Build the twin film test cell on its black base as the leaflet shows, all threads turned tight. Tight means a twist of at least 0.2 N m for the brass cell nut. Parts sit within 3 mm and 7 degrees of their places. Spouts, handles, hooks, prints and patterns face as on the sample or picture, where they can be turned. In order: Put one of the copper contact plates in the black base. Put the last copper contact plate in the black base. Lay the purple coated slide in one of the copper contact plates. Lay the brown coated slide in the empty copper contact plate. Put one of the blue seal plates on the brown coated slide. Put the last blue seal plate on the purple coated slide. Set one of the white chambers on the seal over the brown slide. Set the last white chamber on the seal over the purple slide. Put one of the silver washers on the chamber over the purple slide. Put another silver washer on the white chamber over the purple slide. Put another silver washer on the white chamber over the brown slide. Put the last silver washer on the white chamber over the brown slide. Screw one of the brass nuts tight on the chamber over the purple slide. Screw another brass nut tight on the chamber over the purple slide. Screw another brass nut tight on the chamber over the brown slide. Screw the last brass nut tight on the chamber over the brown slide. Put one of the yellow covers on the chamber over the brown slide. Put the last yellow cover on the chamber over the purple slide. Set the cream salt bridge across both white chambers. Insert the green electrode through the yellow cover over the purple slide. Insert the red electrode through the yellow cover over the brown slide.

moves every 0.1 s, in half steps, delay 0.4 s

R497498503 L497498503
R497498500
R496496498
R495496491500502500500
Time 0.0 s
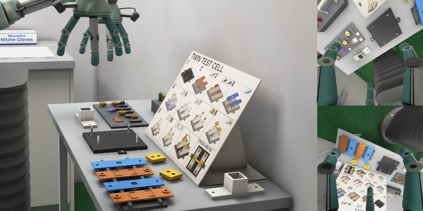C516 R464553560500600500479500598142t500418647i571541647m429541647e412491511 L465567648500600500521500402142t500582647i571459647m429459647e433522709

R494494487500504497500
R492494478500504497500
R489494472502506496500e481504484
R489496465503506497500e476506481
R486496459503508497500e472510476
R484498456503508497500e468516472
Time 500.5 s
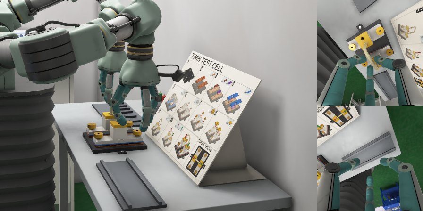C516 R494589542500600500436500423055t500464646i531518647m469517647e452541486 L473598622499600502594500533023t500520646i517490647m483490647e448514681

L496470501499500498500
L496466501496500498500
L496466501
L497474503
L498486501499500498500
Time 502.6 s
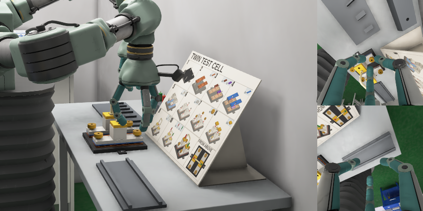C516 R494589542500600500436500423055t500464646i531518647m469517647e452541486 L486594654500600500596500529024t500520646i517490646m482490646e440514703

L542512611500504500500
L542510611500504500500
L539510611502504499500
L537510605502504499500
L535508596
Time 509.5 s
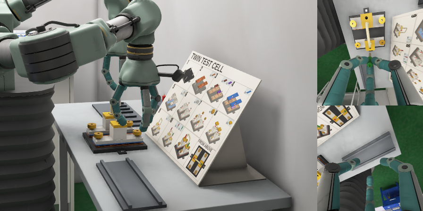C516 R494589542500600500436500423055t500464646i531518647m469517647e452541486 L478588609500600500573500568009t500512646i511494646m489493646e447509670

hold
hold
L500498503
L500504503503500500500
L500508503504498502500
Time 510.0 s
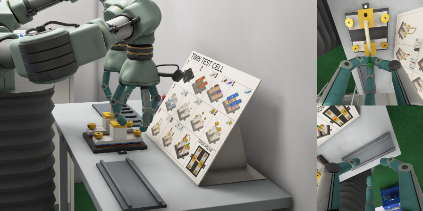C516 R494589542501600500436501423055t500464646i531518647m469517647e452541486 L478595609500600500573500568009t500512646i511494646m489493646e449513670

L497510503
L497510503
L497510503
L497510503
L498510501
L498510501
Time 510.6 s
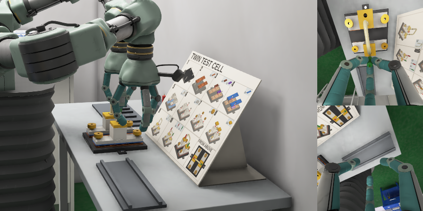C516 R494589542500600500436500423055t500464646i531518647m469517647e452541486 L478597609500600501573499568009t500512646i511494646m489493646e450514669

L498510501
L496508501
L496510501
L496510501m510507494
L497510503
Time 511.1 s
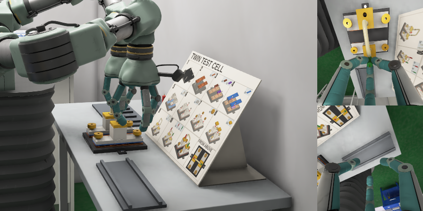C516 R494589542501600500436500423055t500464646i531518647m469517647e452541486 L479600610500600501573499569009t500512646i511494646m489493646e451516669

L497510503
L498510501
L497510500
L497510500
L496508501
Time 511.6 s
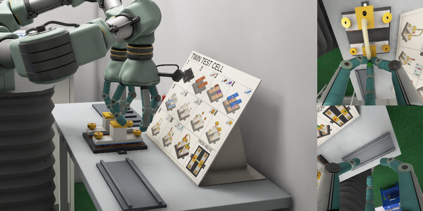C516 R494589542501600500436500423055t500464646i531518647m469517647e452541486 L478603610499600501573499569009t500512646i511494646m489494646e451517668

hold
hold
hold
Lt500494497i493505496m506504497
Lt500499500i499501500m501501500
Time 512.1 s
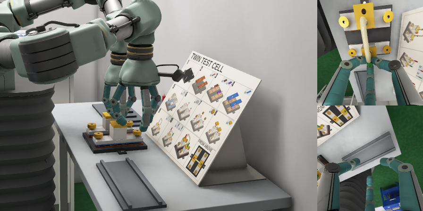C516 R494589542500600500436500423055t500464646i531518647m469517647e452541486 L478606609500600501573499569009t500512646i511494646m489494646e452519668

Lt500501500i501499500m499499500
Lt500503500i502499500m498499500
Lt500504499i503498499m497498499
hold
Li502499500m498499500
hold
L497494503t500501501
L497488503
L498476501
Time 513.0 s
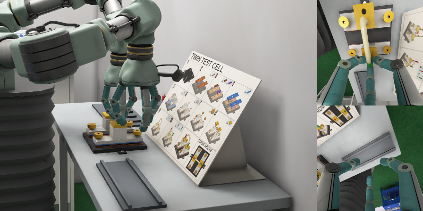C516 R494589542500600500436500423055t500464646i531518647m469517647e452541486 L478606610500600501573499569016t500516646i514492646m486492646e452519668

L498462501
L497454503499500498500m499499501
L497456503497500500500
L496466501
hold
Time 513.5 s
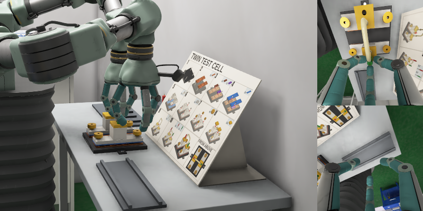C516 R494589542500600500436500423055t500464646i531518647m469517647e452541486 L478603610499600501573499568019t500518647i515491646m485492646e452518668

L498492501
L498496501
hold
hold
L498482507t500503500i503498501m498499500
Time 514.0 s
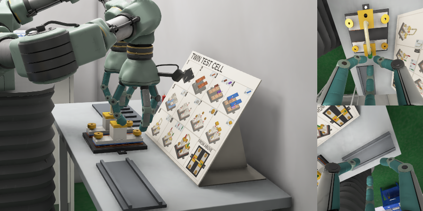C516 R494589542501600500436500423055t500464646i531518647m469517647e452541486 L478596610499600500573500568020t500518647i515491646m484491647e450514670

L501466517499502498500
L513466546499506498500i502498500
L525480579500510500500
L534498605500514500500
L539506617500516500500
L540512618500516500500
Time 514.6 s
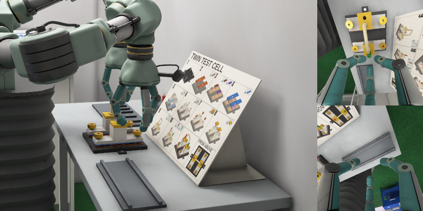C516 R494589542500600500436500423055t500464646i531518647m469517647e452541486 L479592611500600500573500568024t500520647i517490647m483490647e449512671

L540512618502516499500
L539512617502516499500
L537512618500516500500
L539512619500516500500
L540512618500516500500
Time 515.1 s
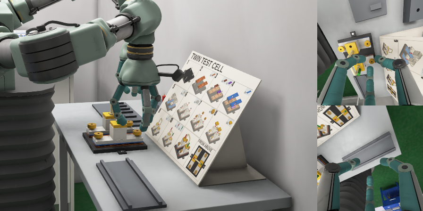C516 R494589542500600500436500423055t500464646i531518647m469517647e452541486 L488593636500600500581500559025t500521647i517489647m482490647e446513687

L540512618502516499500
L539512617502516499500
L540510618500516497500
L539510617499514498500
L536510614500514500500
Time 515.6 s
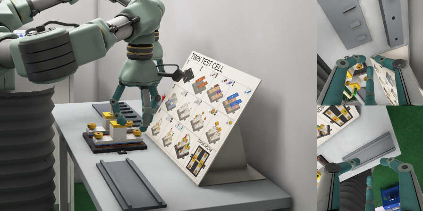C516 R494589542501600500436500423055t500464646i531518647m469517647e452541486 L498596663500600499588501548025t500521647i517489647m482490647e443518702

L534510605502514499500
L525508581502512499500
L517504557502508499500
L506500529
L502498512
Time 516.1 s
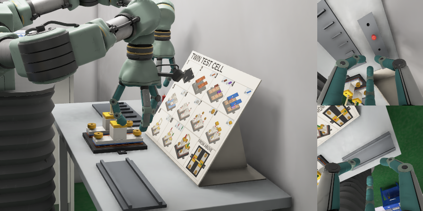C516 R494589542501600500436500423055t500464646i531518647m469517647e452541486 L508599690500600499593501537025t500521647i517489647m482490647e441524710

hold
hold
hold
L496512501
L496528501500502500500
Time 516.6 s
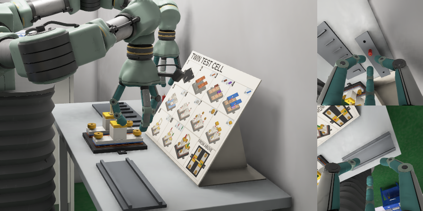C516 R494589542501600500436501423055t500464646i531518647m469517647e452541486 L512601700500600500594500533025t500521647i517489647m482490647e442528710

L496540501
L497544500
L497542500
L496540501
L496530501
L496522501
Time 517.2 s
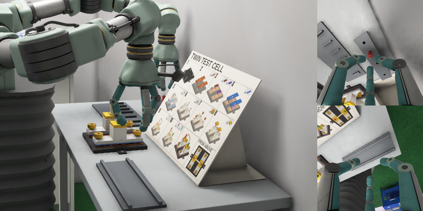C516 R494589542501600500436500423055t500464646i531518647m469517647e452541486 L512606700500600500595500532025t500521647i517489647m482490647e443532711

L497510500
hold
hold
Lt500495500i497502500m504503500
Lt500494500i496503500m505503500
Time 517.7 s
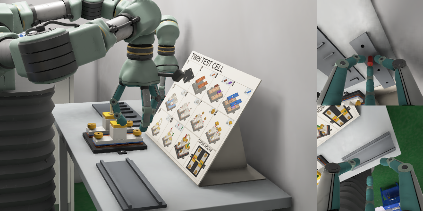C516 R494589542500600500436500423055t500464646i531518647m469517647e452541486 L511614700500600500595500532025t500521647i517489647m482490647e444536711

Lt500494500
Lt500494500i496503500m505503500
Lt500494500i496503500m505503500
Lt500494500i496502500m505503500
Lt500497499i497501499m503502498
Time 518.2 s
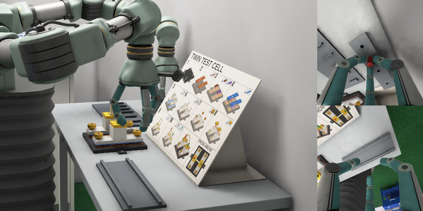C516 R494589542501600500436500423055t500464646i531518647m469517647e452541486 L512615700500600500595500532017t500516647i515491647m486492647e444537711

Lt500494496i492504495m508505494
L496500501t500490494i487508492m513508491
Lt500489493i486509491m515508491
Lt500489494i487508492
hold
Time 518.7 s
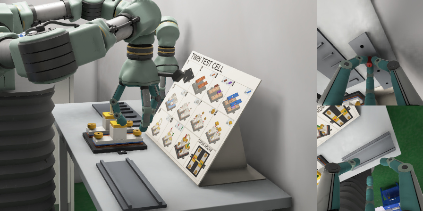C516 R494589542501600500436500423055t500464646i531518647m469517647e452541486 L512614700500600500595500532010t500512648i513493647m489493648e444536711

hold
hold
hold
hold
hold
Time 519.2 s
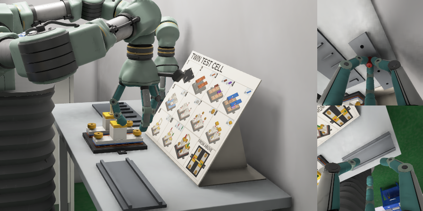C516 R494589542500600500436500423055t500464646i531518647m469517647e452541486 L512615700500600500595500532008t500511646i512493646m489494646e444537711

L496488501
L496478501
L496458501
L493442498
L483426483500504500500
L470424462500508500500
L453440432500516500500e479440497
L438462408500522500500
L428476396498524501500
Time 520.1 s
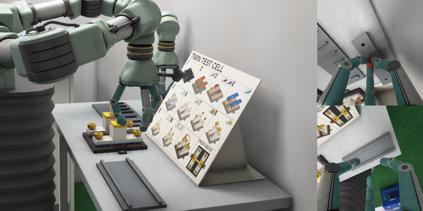C516 R494589542500600500436500423055t500464646i531518647m469517647e452541486 L511608700500600500595500532008t500511646i512493646m489494646e443533711

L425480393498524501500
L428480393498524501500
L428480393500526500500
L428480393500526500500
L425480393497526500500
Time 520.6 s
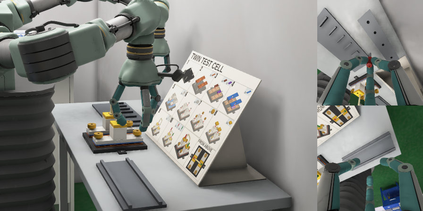C516 R494589542500600500436501423055t500464646i531518647m469517647e452541486 L501597684500600500598500519008t500511646i512493646m489494646e438520712

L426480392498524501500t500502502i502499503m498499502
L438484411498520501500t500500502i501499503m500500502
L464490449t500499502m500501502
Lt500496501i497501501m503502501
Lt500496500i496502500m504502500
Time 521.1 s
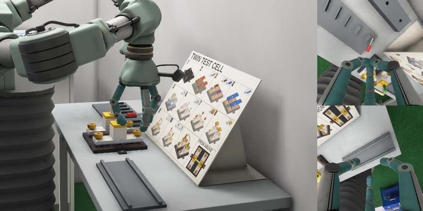C516 R494589542500600500436500423055t500464646i531518647m469517647e452541486 L484592658501600500600499499000t500507644i507496644m494496644e437512707

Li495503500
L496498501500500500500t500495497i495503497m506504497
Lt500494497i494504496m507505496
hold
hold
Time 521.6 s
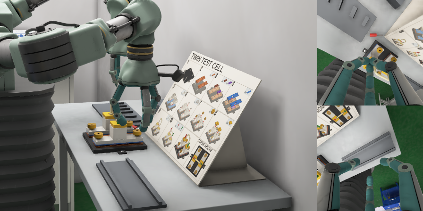C516 R494589542500600500436500423055t500464646i531518647m469517647e452541486 L477591647500600500600500490000t500507648i508495647m493495648e438509702

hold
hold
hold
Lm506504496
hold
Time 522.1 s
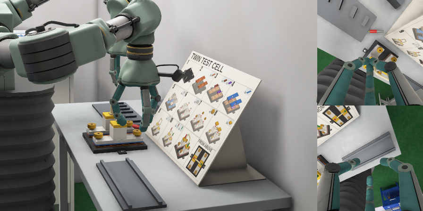C516 R494589542501600500436501423055t500464646i531518647m469517647e452541486 L477591646500600500600500490000t500507647i507496647m494496648e438509702

hold
L501506504500490500500t500495497
L506514508500478500500t500500498i499501498m501501498
L514530514500460500500t500510499i507496499m492496499
L521540519500446500500t500515499i513492499m486492499
L525550520499436498500t500516500i513492500m486492500
L528556524499430498500
L528558524500426500500
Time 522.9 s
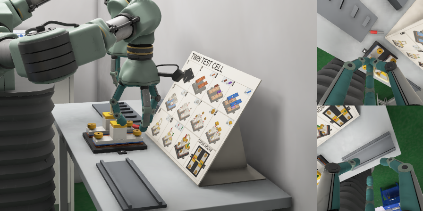C516 R494589542501600500436501423055t500464646i531518647m469517647e452541486 L478593647500600500600500499000t500508647i507496647m493496647e439511702

L529558525502424499500t500501500
L527554522502428499500
L524548519500436500500
L517536514500452500500
L512524511499466498500
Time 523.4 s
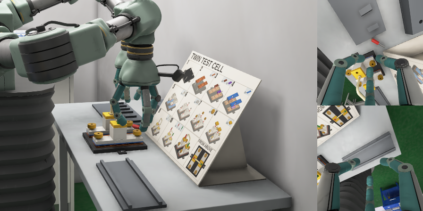C516 R494589542500600500436500423055t500464646i531518647m469517647e452541486 L484604652500600500589500545032t500524646i520488646m480488647e442519703

L505512506
hold
hold
L496496501500500500500
hold
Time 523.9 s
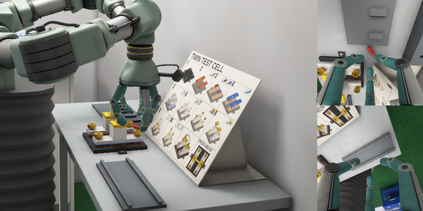C516 R494589542500600500436500423055t500464646i531518647m469517647e452541486 L489615655500600500559500580033t500524646i521488646m479487647e446527703

L497498500
L497510500
L497522500502502499500
L497534500
L496538498500502500500
L496538501
L496536501500502500500
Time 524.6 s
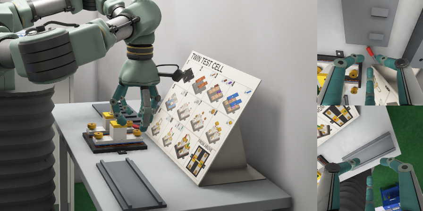C516 R494589542501600500436501423055t500464646i531518647m469517647e452541486 L490616656500600500557500582033t500524646i521488646m479487647e446528703

L497528500
L497520500
hold
hold
hold
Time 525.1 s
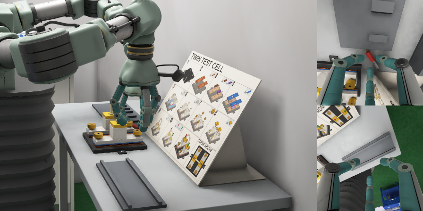C516 R494589542500600500436500423055t500464646i531518647m469517647e452541486 L489626655500600500558500581033t500524646i521488646m479487647e448534702

Lt500495500i496502500m504503500
hold
Li496502500m504503500
Lt500495500i496503500m505503500
Li496503500
Lt500496500i496503500m505502500
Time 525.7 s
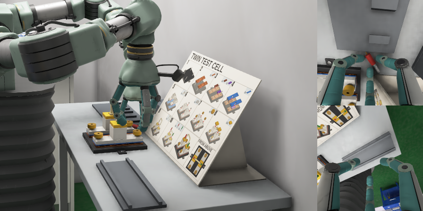C516 R494589542501600500436500423055t500464646i531518647m469517647e452541486 L489628655500600500558500581032t500523646i520488646m479488647e448535702

Lt500501500i500501500m505503500
Lt500501500i501500500m505503500
Lm505503500
Lt500498499i498501499m502502499
Lt500494498i493504497m505504496
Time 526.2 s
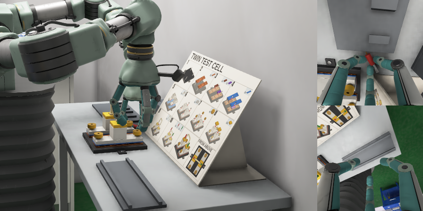C516 R494589542500600500436500423055t500464646i531518647m469517647e452541486 L490628655500600500558500581018t500517647i515491647m486492647e448535702

Lt500492497i491505496m508505495
Lt500493497
Li496504498
Lm507506495
Lt500494497m508507495
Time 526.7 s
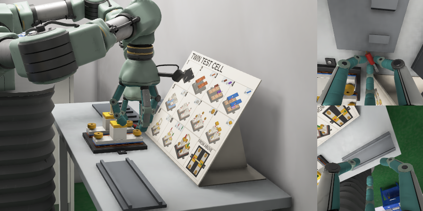C516 R494589542500600500436500423055t500464646i531518647m469517647e452541486 L490627655500600500558500581015t500518647i514492646m489493647e448535702

hold
Li499504499m507507496
hold
hold
L497490503
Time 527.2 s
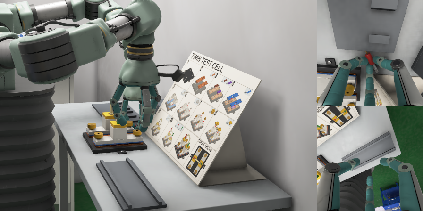C516 R494589542500600500436500423055t500464646i531518647m469517647e452541486 L490628655500600500558500581012t500516646i510492645m490493646e448535702

L497478503
L494460502
L486446502500504500500
L456440501500516500500t500495498i497502498m504505497
L428446498500528500500i496501498m503500499e471446522
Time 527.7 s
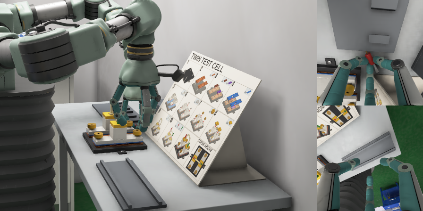C516 R494589542500600500436500423055t500464646i531518647m469517647e452541486 L490627655500600500558500581012t500517646i510493645m490494647e448535702

L402468499500536500500t500502503i501498503m498498503
L425488501500528500500t500500503i501499503m500498503
L460498502i500500502m501499502
Lt500496501i497502501m503501501
Lt500495500i496502500
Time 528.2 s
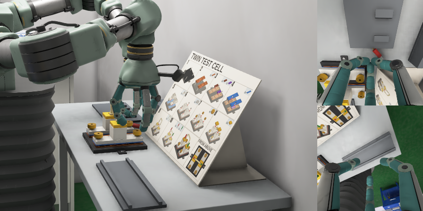C516 R494589542500600500436500423055t500464646i531518647m469517647e452541486 L483617655500600500565500576002t500511644i509496644m495498644e444526706

L497498500t500494500i495502500
Lt500497499i498501499m502501499
Lt500495497i494503496m506504496
Lt500495497i493504496
hold
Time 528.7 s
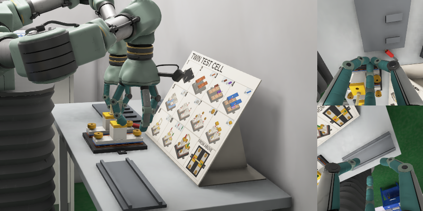C516 R494589542500600500436500423055t500464646i531518647m469517647e452541486 L474615655500600500574500567001t500510647i509495647m495497647e441523708

Lm506504497
hold
Li494503497
hold
Lm506503497
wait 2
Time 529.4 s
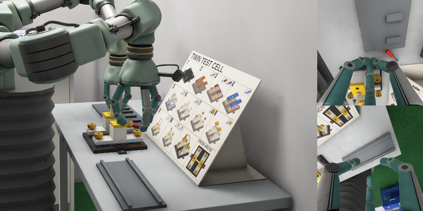C516 R494589542500600500436500423055t500464646i531518647m469517647e452541486 L474615655500600500574500567000t500508647i507496647m495497648e441523708

hold
Lt500496498i495503497
L498498501
L508502501500494500500
L520510502500486500500
L530528501500482500500m505503497
L533542501500480500500
L523548502
L510542502499492498500
L498532501499498498500
L497520503
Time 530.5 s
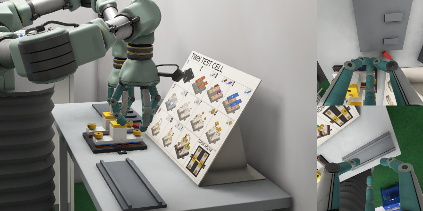C516 R494589542501600500436501423055t500464646i531518647m469517647e452541486 L478619655500600500568500573000t500508647i508497647m495497647e443525707

L493510511
L491502518t500497498m505502497
L488500523
L486498527t500492496i491506494m511506493
L486498530t500483490i479513484m522513483
